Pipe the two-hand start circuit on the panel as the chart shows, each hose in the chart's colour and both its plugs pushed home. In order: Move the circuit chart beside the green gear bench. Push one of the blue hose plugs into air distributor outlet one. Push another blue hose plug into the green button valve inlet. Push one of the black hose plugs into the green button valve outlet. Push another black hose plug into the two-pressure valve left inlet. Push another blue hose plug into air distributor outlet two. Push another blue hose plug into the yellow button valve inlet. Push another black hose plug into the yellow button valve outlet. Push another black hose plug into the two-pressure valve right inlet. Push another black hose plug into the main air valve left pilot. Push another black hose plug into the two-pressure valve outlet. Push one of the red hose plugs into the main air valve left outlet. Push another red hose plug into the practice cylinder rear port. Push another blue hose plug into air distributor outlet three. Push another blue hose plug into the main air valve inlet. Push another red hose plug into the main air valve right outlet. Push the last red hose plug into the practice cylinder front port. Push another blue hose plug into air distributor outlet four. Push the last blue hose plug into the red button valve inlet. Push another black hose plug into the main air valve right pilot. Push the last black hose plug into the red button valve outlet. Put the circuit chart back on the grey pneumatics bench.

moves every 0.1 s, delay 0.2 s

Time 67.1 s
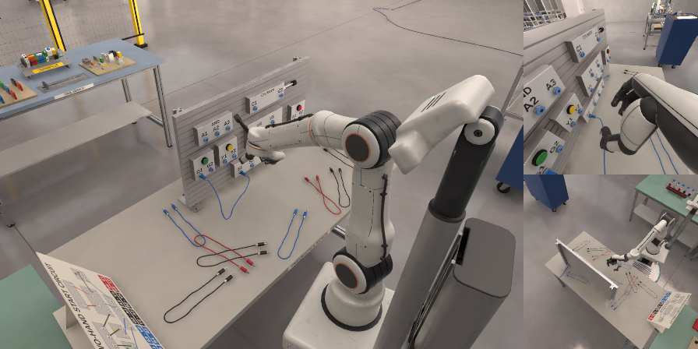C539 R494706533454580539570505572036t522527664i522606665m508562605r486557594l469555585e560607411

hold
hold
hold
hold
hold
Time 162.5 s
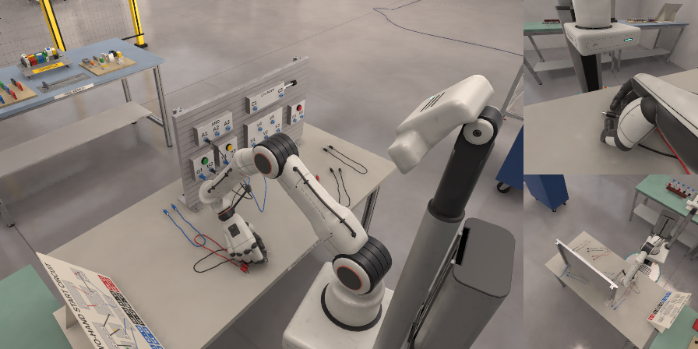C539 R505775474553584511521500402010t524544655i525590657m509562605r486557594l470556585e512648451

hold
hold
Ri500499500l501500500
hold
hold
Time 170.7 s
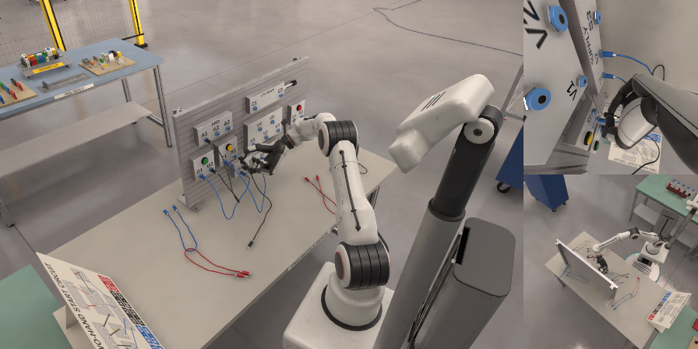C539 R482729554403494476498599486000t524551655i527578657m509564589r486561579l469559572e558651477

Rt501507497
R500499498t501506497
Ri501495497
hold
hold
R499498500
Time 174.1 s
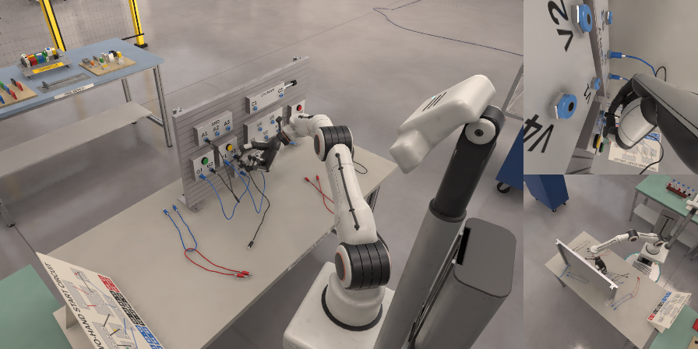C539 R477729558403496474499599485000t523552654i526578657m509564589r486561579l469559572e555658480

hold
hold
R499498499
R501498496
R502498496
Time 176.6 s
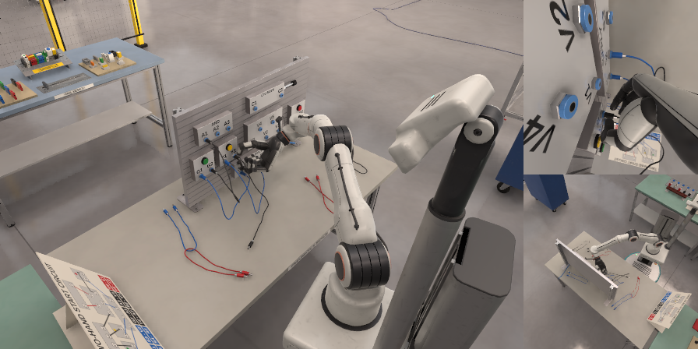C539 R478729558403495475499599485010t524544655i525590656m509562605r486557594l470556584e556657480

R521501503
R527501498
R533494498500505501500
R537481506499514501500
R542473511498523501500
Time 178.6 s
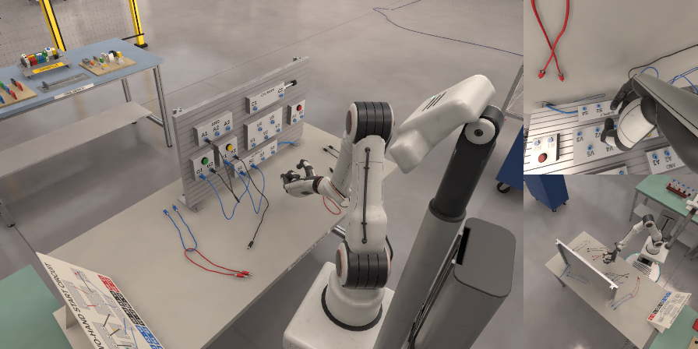C539 R536738552478493597440579492010t524544655i525590656m509562605r486557594l470555584e568620448

R491510470481523508500
R488507472480522510500
R486505475479521511500
R485503479480518511500
R486500482482514509500
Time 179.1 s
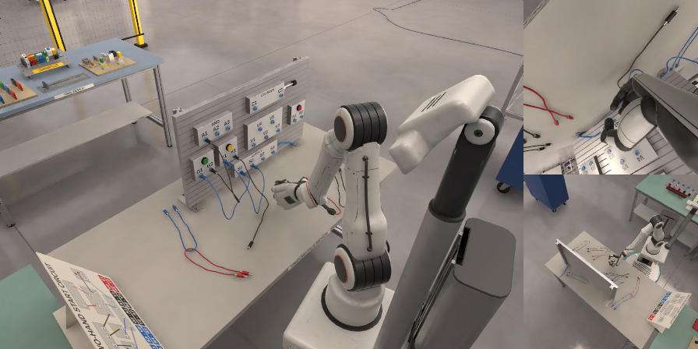C539 R536746536520527594426568497010t524544655i525590656m509562605r486557594l470555584e559613433

R489499487486510507500
R492499491489508506500
R494499494491506505500
R495499494492505504500
R496499494492505503500
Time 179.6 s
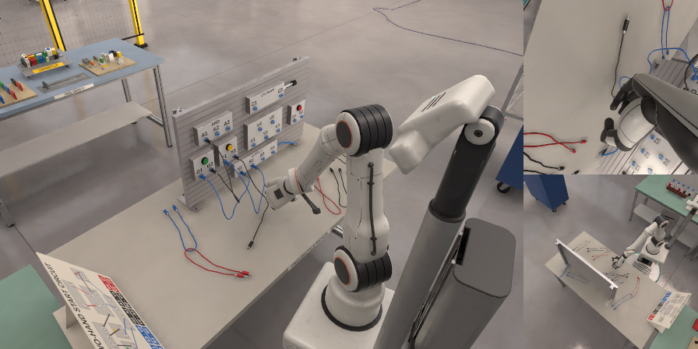C539 R531749526534556575417555497010t524544655i525590656m509562605r486557594l470555584e558610424

R496499493491506503500
R496499492491506504500
R496498491491506504500
R496499490489507504500
R496499487485509506500
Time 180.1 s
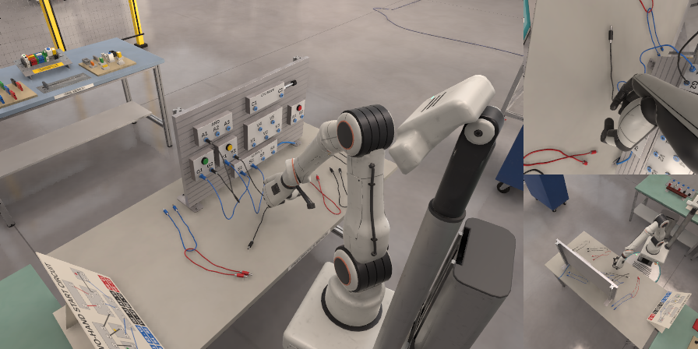C539 R529750521538569561413550498010t524544655i525590656m509562605r486557594l470555584e559610422

R496500482480512507500
R495501479476514509500
R493503478474515510500
R490505478475515511500
R487507479475515512500
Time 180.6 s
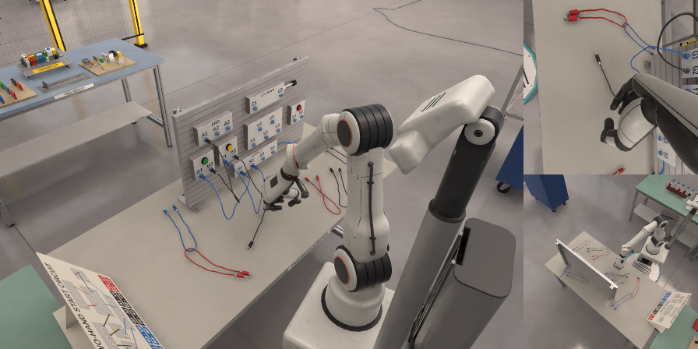C539 R526752509536591522407537501010t524544655i525590656m509562605r486557594l470555584e559611427

R482510481475515513500
R477512482476515515500
R474514485478516516500
R473514489480516516500
R474515493483515515500
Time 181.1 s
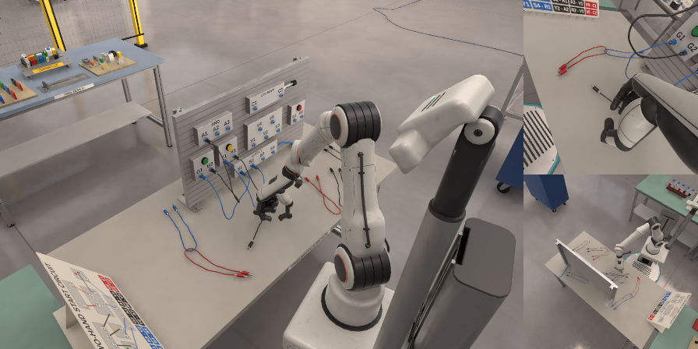C539 R514757496512596473403516516010t524544655i525590656m509562605r486557594l470555584e557618443

R477513497487514513500
R481512499489513511500
R485510501492511510500
R490507501495508507500
R496503500
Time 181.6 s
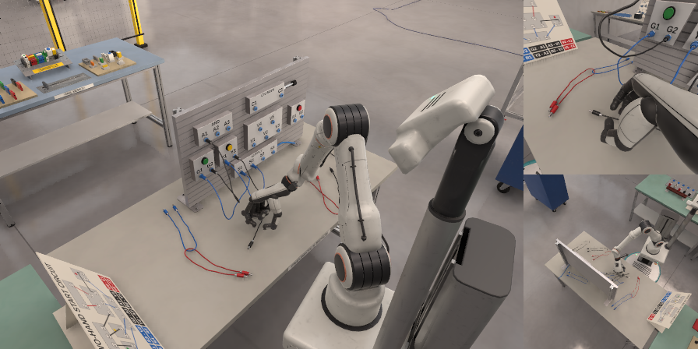C539 R500763494482585451407501536010t524544655i525590656m509562605r486557594l470555584e556627457

R500501499500502501500
hold
hold
R500499499500500500500
hold
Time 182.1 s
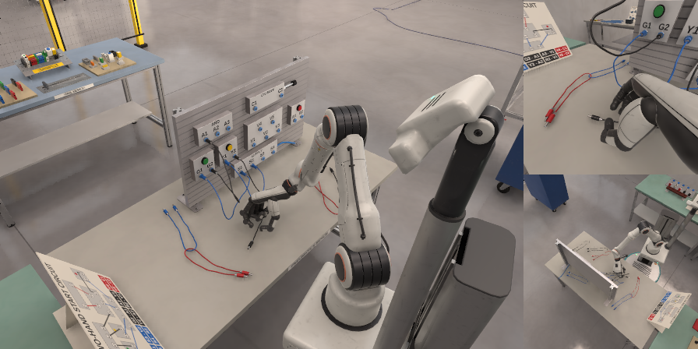C539 R499764494478584450408500540010t524544655i525590656m509562605r486557594l470555584e557628458

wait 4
R500500500
hold
hold
hold
R497506490
R493512482500499500500
R491514478
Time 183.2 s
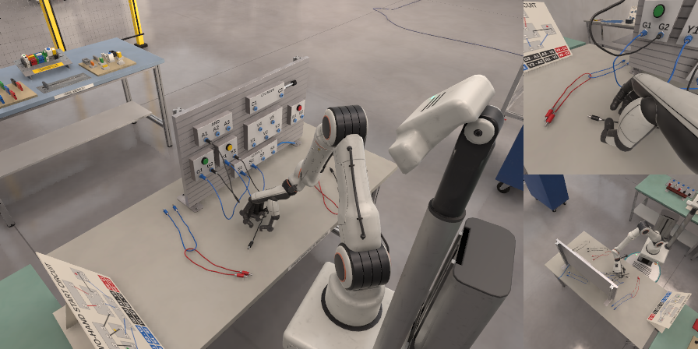C539 R498765492478584450408500540010t524544655i525590656m509562605r486557594l470555584e556629458

R491513480
R495512488
R498512495
R500509499
R501506500
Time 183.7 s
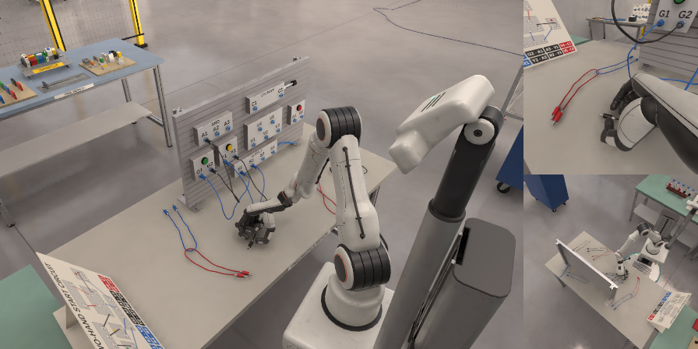C539 R495772485479584450408500539010t524544655i525590656m509562605r486557594l470555584e553630459

R501504500
R500503499
hold
hold
hold
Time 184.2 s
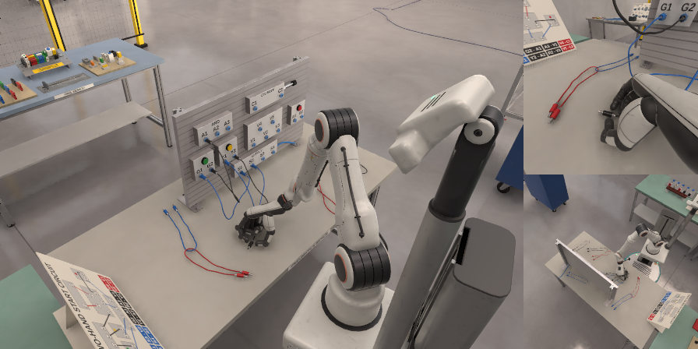C539 R495775485478584450408500539010t524544655i525590656m509562605r486557594l470555584e552633462

R501500499
R501501499
hold
hold
Rt500504500i501495500
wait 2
Rt499502500i500495500
Rt499502500i500495500
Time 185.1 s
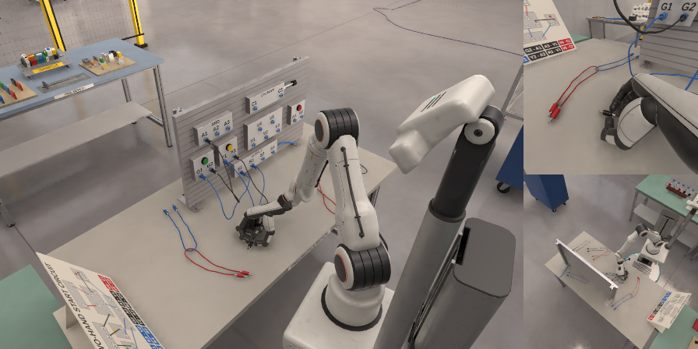C539 R495776485479584450408500539004t525548654i526585656m509562605r486557594l470555584e552633462

Ri500495500
Rt499503500i500495500
Rt500503500i501495500
Rt499500500i500498499
Rt500505498i501494497m500500497r500500497l500501498
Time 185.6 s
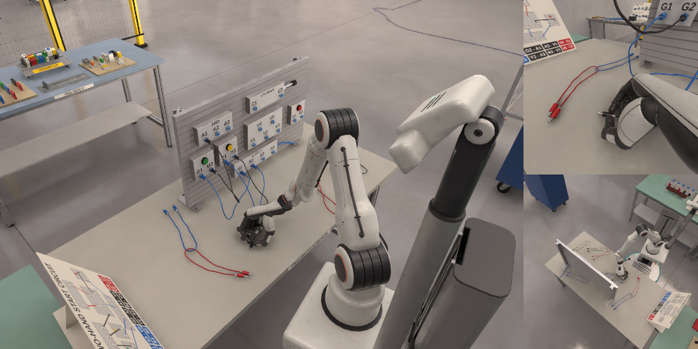C539 R495775485478584450408500539000t525550654i526579657m509562605r486557594l470555584e552633462

Rt501510496i502491495m500499495r500500496l501500496
Rt501511496i502489495r500500496l501501496
R500498500m500500495r500500496l501501496
R500494500m500500495r500500496l501501496
R500488499t501509496i502492496r499500496
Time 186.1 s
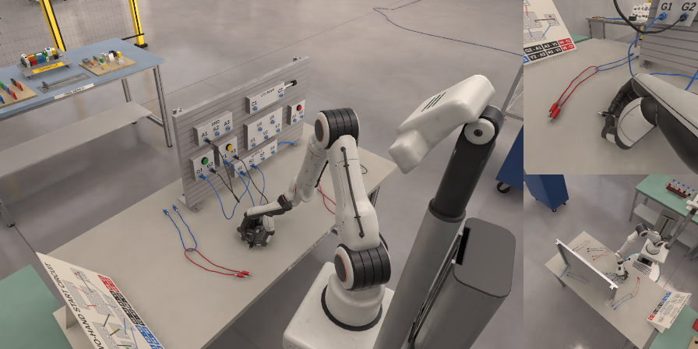C539 R495775485479584450408500539000t525551654i526577656m509561600r486557589l470556580e552632462

R500482499t500506497i501495497m500500496r499501496l500501497
R500482499t500505498i501496498m500500496r500501496l500501497
Rt500506497i500495497m500500496r500501496l500501497
R500498499t500505498m500500496r500501496l500501497
Ri501495498m500501497r499501497
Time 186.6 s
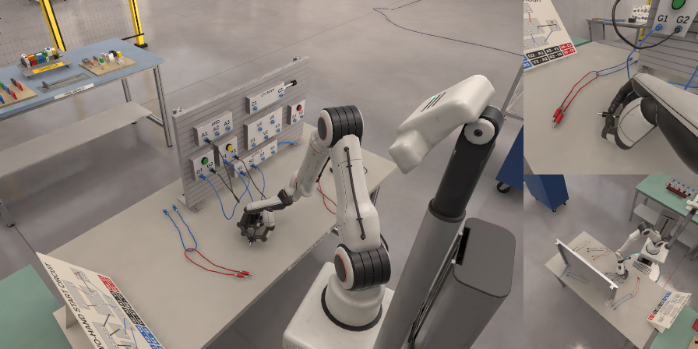C539 R495769485478584450408500539000t525551655i526578657m510562593r486558583l470558575e553628458

Rr499502498
R501498499m500502498l500501499
R505490499496504500500r500502499
R510481499492509499500
R513473500488513499500t501505498i501495497
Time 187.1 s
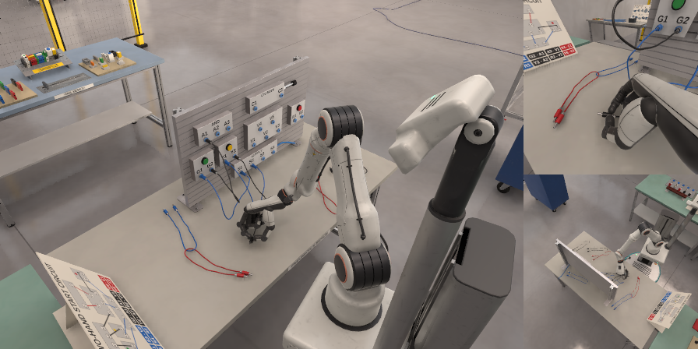C539 R495767485477583448409501541000t524551655i526578657m510564589r486560580l469560572e554628457

R513469501485515499500t501506497i501494496
R510468503483516498500t501507497i501493496
R507469506482516498500t501509496i501492495
R502471511481515498500t501510496i501491495
R498471515481514498500i502490495
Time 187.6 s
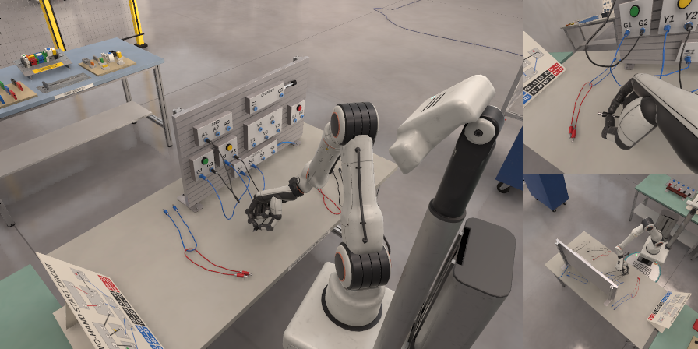C539 R500751485463568436424518563000t525551655i526578656m510564589r486561579l469560572e561621449

R495473518480514497500
R493474519480514497500t501510495
R491475519481513497500
R491476518481513497500
R491476518481514497500
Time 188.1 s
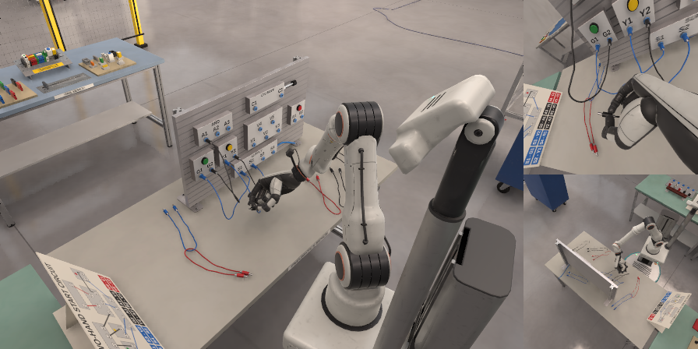C539 R497735495447545428445546570000t525551655i527578657m510564589r486561579l469560572e562620447

R492477517481514497500
R493477516481514497500
R493478516481514497500
R493478516481514497500
R492478516481513497500
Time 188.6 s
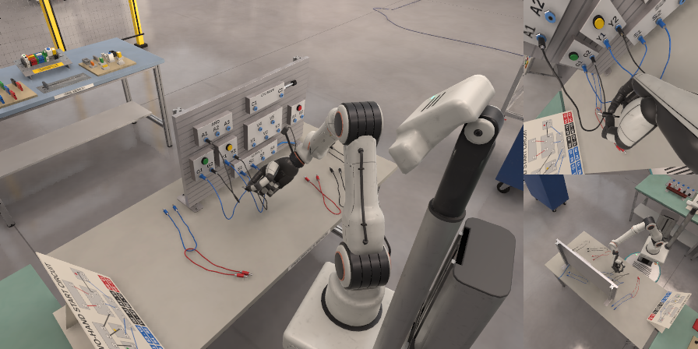C539 R491722505430523433466573560000t525551655i527578657m510564589r486561579l469560572e562619447

R492478517480513497500
R490478519479513497500
R489478519480512496500
R489478519480512496500
R489478519480512497500
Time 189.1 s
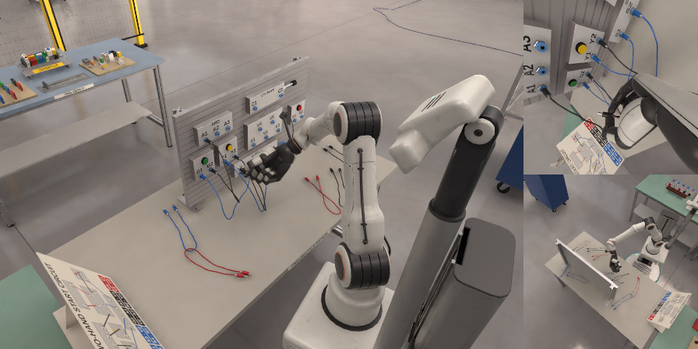C539 R485709516415505447485593534000t525551655i527578657m510564589r486561579l469560572e561620448

R489479519480512497500
R489478518480512497500
R490477517481512497500
R490480515483511497500
R488484515486509498500
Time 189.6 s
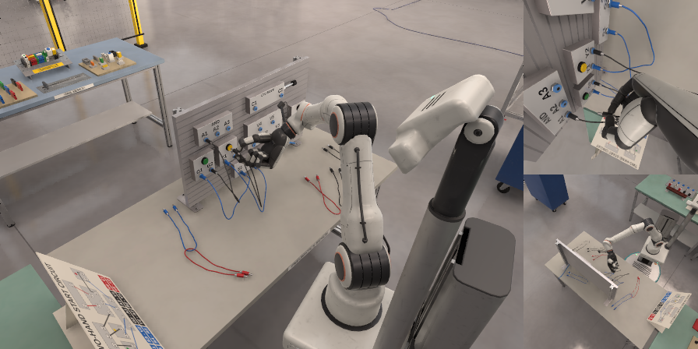C539 R479698526406496466495600503000t525551655i527578657m510564589r486561579l469560572e559622450

R485491515492505499500
R484496515
R485499514
R487499511
R493499506
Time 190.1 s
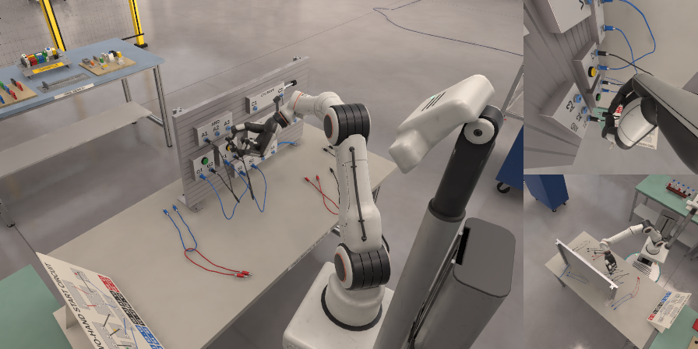C539 R471693536403495477498599486000t525551655i527578657m510564589r486561579l469560572e556626455

Rt501510496
R501499499t501509496i501492496
Rt500506498i500495498r499501499
hold
hold
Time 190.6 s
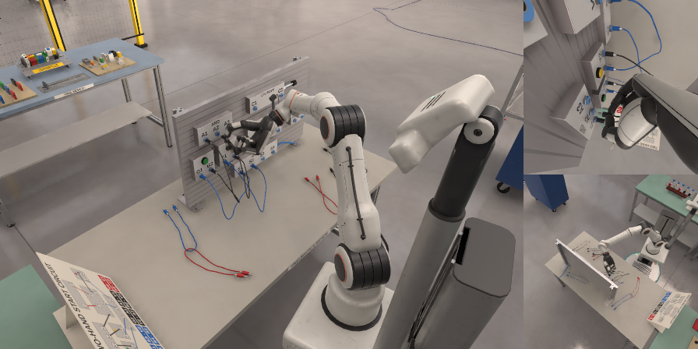C539 R469693538403494477497599487000t524551655i526578657m510564589r486561579l469560572e555628457

hold
R499499500
R497499502
R496499503
R497499502
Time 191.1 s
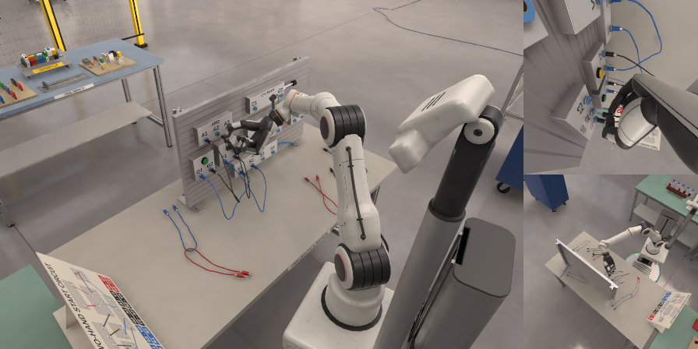C539 R468693539403494477497599487000t524551655i526578657m510564589r485561579l469560572e555628457

R497499501
R498499501
R498499501
R498499501
hold
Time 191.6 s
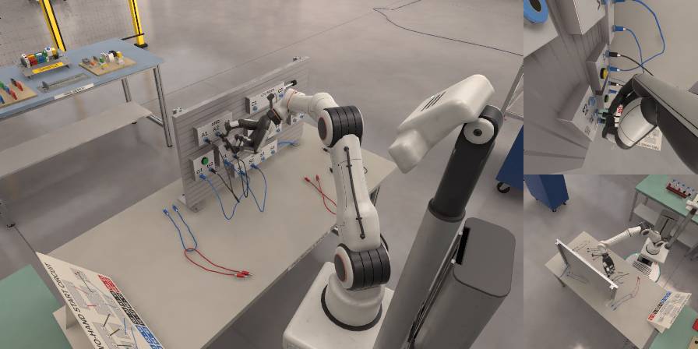C539 R467693541403494477497599487000t524551655i526578657m510564589r485561579l469560572e554629459

Ri501494497
Rt501507497i501493497
Rt501508497i501492496
Rt502509496i502491495
Rt502510496i502490495
Rt502511495i502489494
hold
Rt502513494i503487493
Rt503518491i504483490m500500501r500500501
R499499500t503520490i504481489
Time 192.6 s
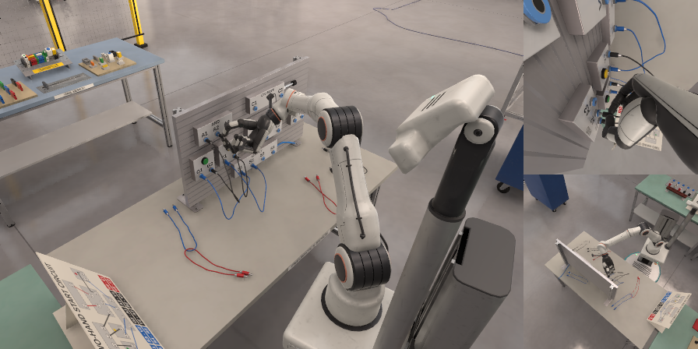C539 R466693541403494477497599487000t524552655i526578657m510564589r485561579l469560572e554630459

Rt503518491i504483490r500501500
R499499500t503519490i504482489
R499499500i504481488m500500499
R498499500
hold
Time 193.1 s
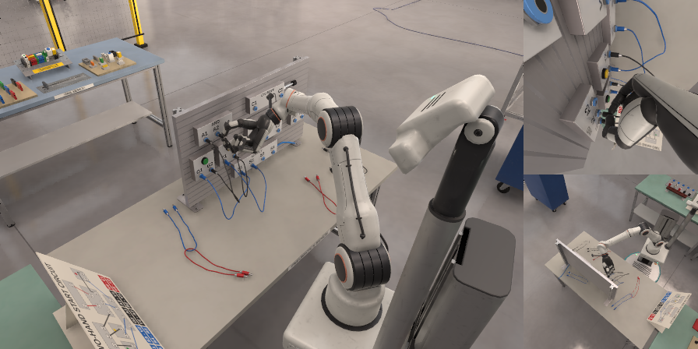C539 R466693541403494477497599487000t524552655i526578657m510564589r485562579l469560572e554630459

R499499500
R497499502
R495499504
R493499505
R492499505
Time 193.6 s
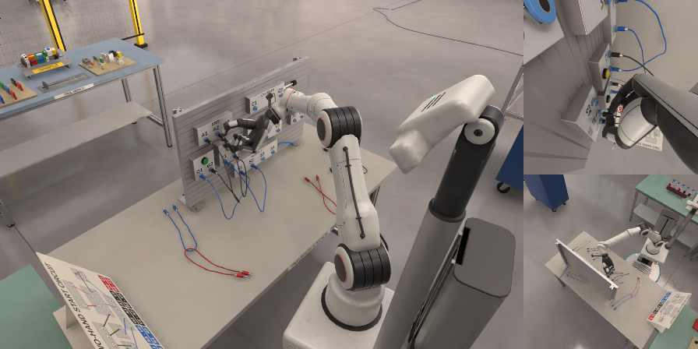C539 R465693542403494477497599487000t524552655i527578657m510564588r485562579l469560572e553630460

R494499504
hold
hold
R499499499
R502499496500500500500
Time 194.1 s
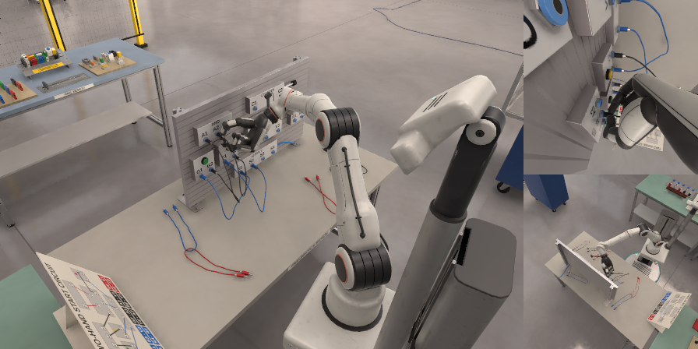C539 R464693543403494478497599487000t522552654i527578657m510564588r485562579l469560572e552632461

R502499496
Rt504518491i503482489
Ri503481489
Rt504519490i503481488
Rt503515493i502485492
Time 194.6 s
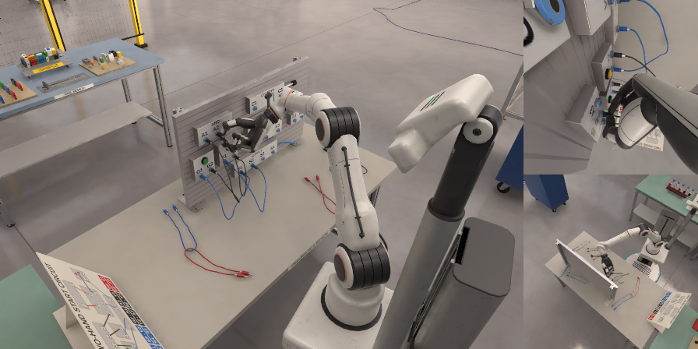C539 R464693543403494478497599487000t523552655i527578657m510564588r485562579l469560572e553631460

Rt501505498i500495497
Rt500499500i500501500
Ri501502500
Rt500498500i500502500
R501499498t500498500i500503500
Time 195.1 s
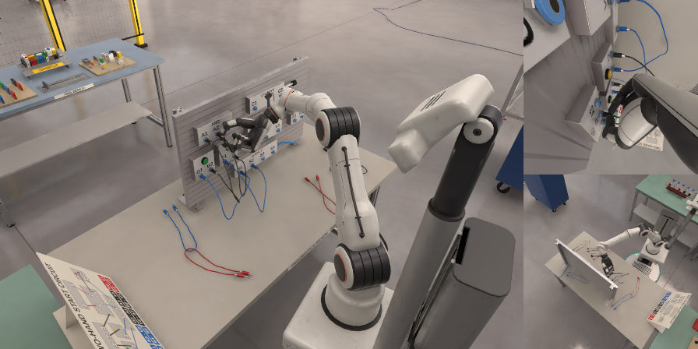C539 R464693543403494477497599487000t523551655i526579657m510564588r485562579l469560572e553631460

Rt500494500i499507499m500499503r500499502l500499502
Rt500492499i498510499m500499508r500500505l501496504
Rt501495499i499507499m499500510r500499506l500498506
Rt500499500m499500509r500497509l501498508
Rt501501500m499500508r500497507l501499506
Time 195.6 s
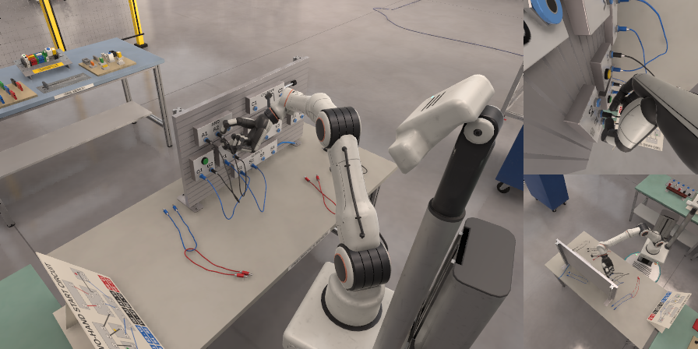C539 R465693542403494478497599486012t524543654i525589656m509563596r486561584l469557576e553631460

Rm500498506r500499503l501499505
Rm500499504r500500503l501499503
Rm500500502l501500502
Rl501500502
Rr500499502
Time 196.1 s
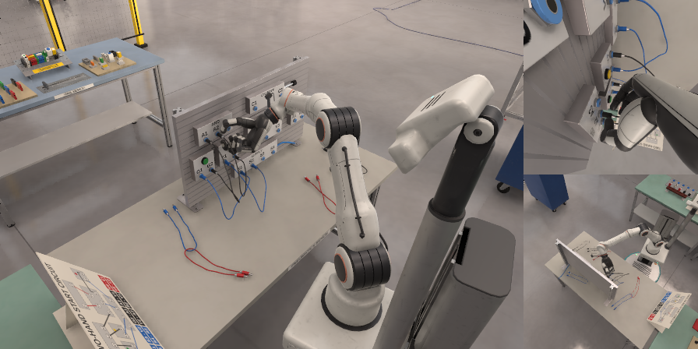C539 R465693542403494478498599486010t525544654i525590656m509562605r486558592l470555584e553631460

Rm500500501
hold
R502499500
R509500503
R518501505
R526501501
R532502496501500499500
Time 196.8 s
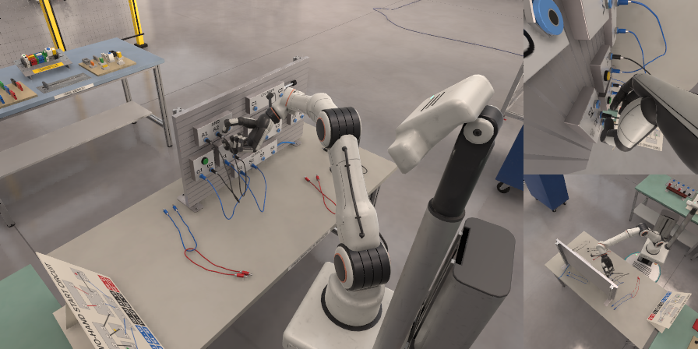C539 R468694544403495478498599486010t525544654i525590656m509561605r486557594l470555585e554631461

R539508501503503491500
R545516511505506482500
R548520517507507478500
R549523518507508476500
R547523517507508475500
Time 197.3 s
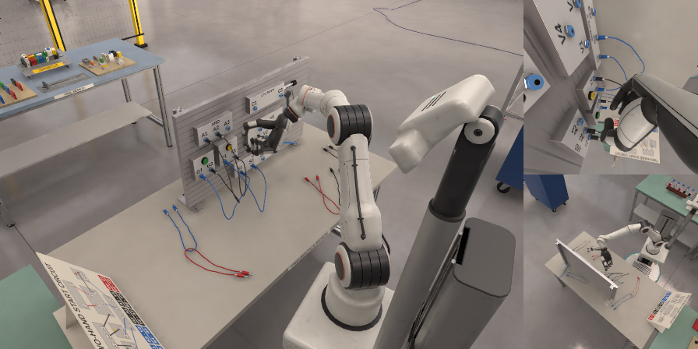C539 R488700547402512484514599491010t525544654i525590656m509562605r486557594l470555585e559628458

R547524516508508474500
R546525516508508474500
R546526517508508474500
R545527517508508474500
R545527517509508475500
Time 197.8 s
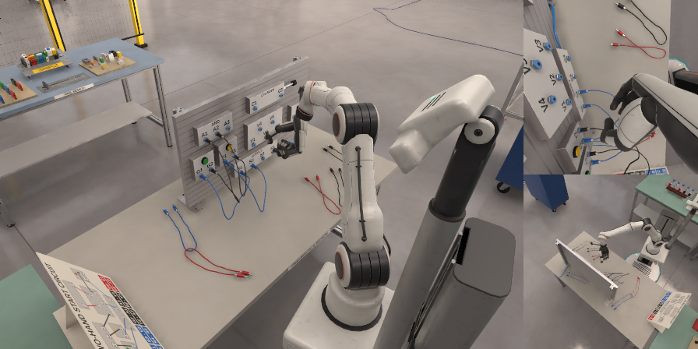C539 R517717559419558503558581500010t525544654i525590656m509562605r486557594l470555585e561623453

R546527516509508477500
R546527516509507477500
R546527516509507478500
R546528516509507479500
R547529515510506480500
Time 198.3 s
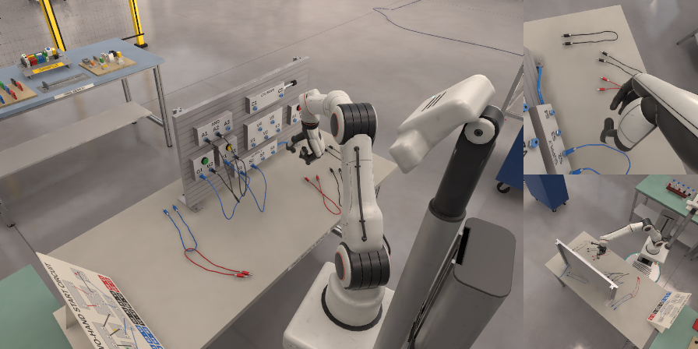C539 R541732568446582521584554501010t525544654i525590656m509562605r486557594l470555585e560624453

R546529514510505480500
R547529514511504481500
R546528514511504482500
R546529513510504484500
R544528513510503486500
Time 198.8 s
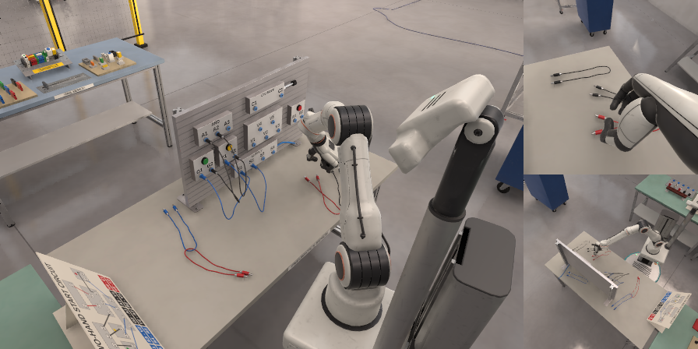C539 R571750578481590540598521501010t525544654i525590656m509562605r486557594l470556585e560631461

R539525511509502488500
R533520508508502491500
R526516506507501493500
R520514505505501495500
R511508503503501497500
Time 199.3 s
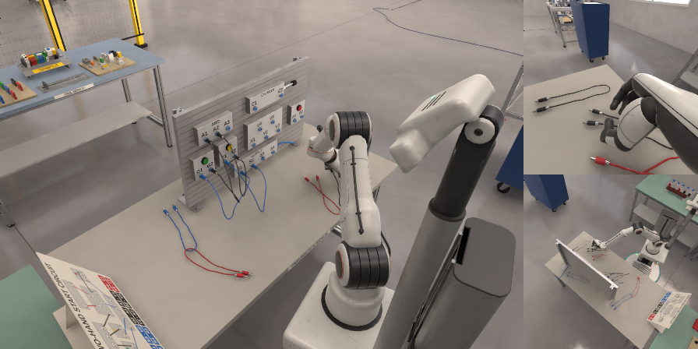C539 R591761584497586551600504500010t525544654i525590656m509562605r486557594l470556585e563638469

R503502501502500498500
hold
hold
hold
hold
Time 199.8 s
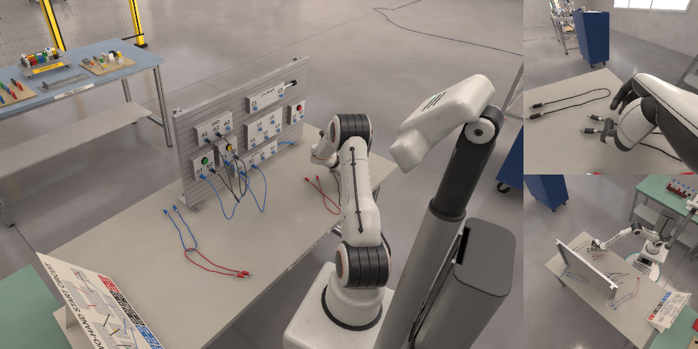C539 R595765586500584554600500500010t525544654i525590656m509562605r486557594l470556585e564642472

hold
R500498500
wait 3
R500502511
R500505523
R501507529
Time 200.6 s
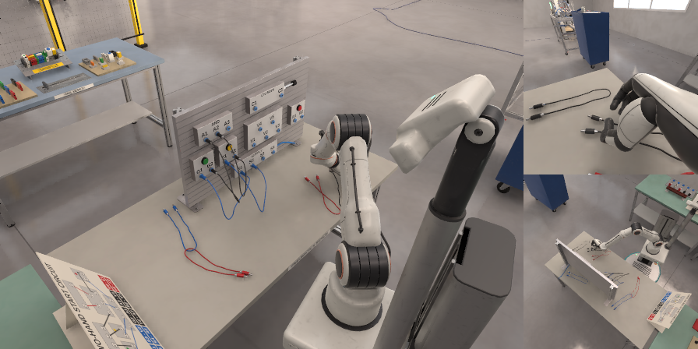C539 R595765586501584554600500500010t525544654i525590656m509562605r486557594l470556585e564642472

R501506527
R500506528
R500507527
R500509522
R501511515
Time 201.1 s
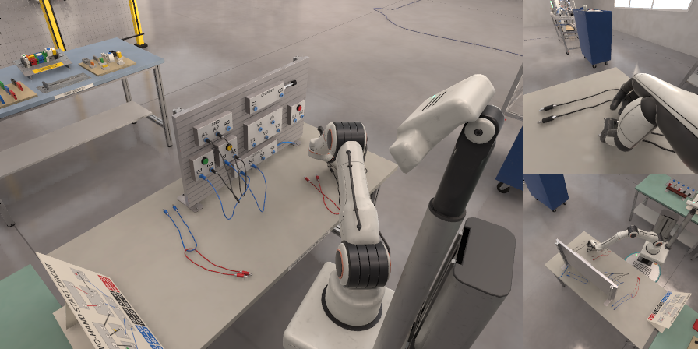C539 R595769602501584554600500500010t525544654i525590656m509562605r486557594l470556585e564657481

R500511506
R500509499
R500504489
R500500482
R500498480
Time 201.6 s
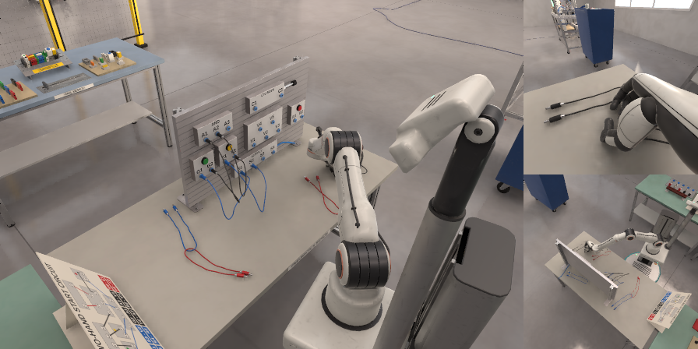C539 R595774607501584554600499500010t525544654i525590656m509562605r486557594l470556585e564662483

R500499480
R500500483
R500500486
R500500492
R500501497
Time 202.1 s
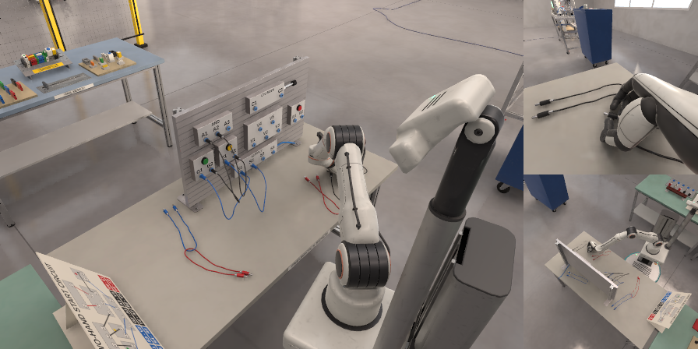C539 R595775598501584555600499500010t525544654i525590656m509562605r486557594l470556585e564655480

R500501499
hold
Rt499500500
hold
hold
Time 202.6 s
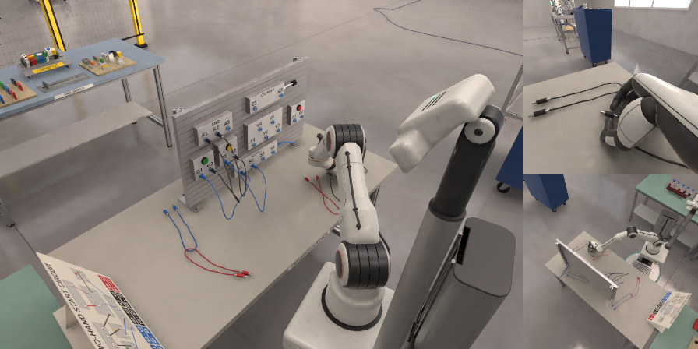C539 R595775596500584555600500500010t525544654i525590656m509562605r486557594l470556585e564655480

hold
R500500498
R500500497t499502500i500498500
Rt499504500i500495500
hold
Rt499503500i500495500
Rt500502500i501495500
Rt500502500
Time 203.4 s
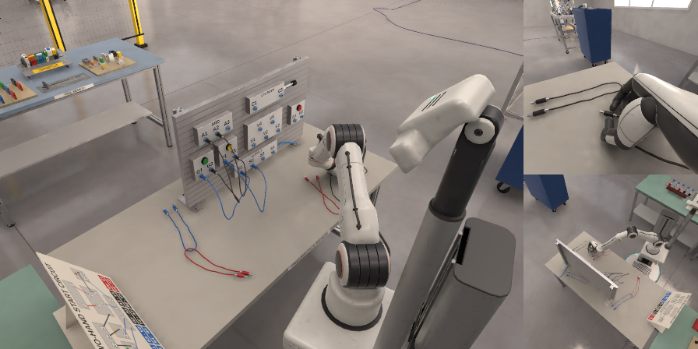C539 R595775596500584555600500500005t525547654i525586656m509562605r486557594l470556585e564655480

Rt500503500i501495500
Rt499503500i500495500
Rt499503500i500495500
Rt499500500i500499499
Rt500504498i501496497m500500497r500500497l500500497
